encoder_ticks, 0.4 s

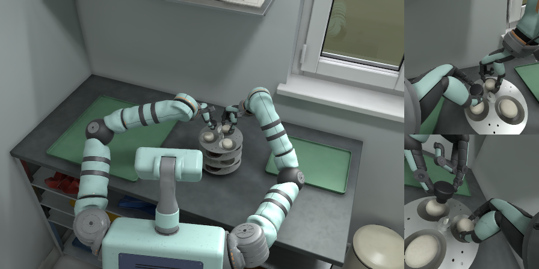R joints 97 50 -20 83 123 -118 56, 639 -133 156, -18 23 -96, 79 61 0, 18, tips 12 15 105, 13 56 105, 6 37 56. L joints 134 43 -66 91 106 -96 128, 591 -82 214, 6 -47 -88, -99 -13 0, 14, tips 12 -20 104, 12 -56 106, 5 -38 53. Torso joints 64. Base. Camera -476 -177 1155, 73 9 -68, 12 -99 0
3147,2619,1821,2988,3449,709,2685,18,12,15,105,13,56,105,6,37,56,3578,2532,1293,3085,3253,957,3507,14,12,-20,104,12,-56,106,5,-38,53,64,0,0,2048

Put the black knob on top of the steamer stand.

3139,2618,1822,2994,3443,715,2682,4,13,21,104,14,51,104,6,37,56,3578,2532,1293,3084,3253,957,3507,0,13,-30,101,14,-46,103,5,-37,54,64,0,0,2048
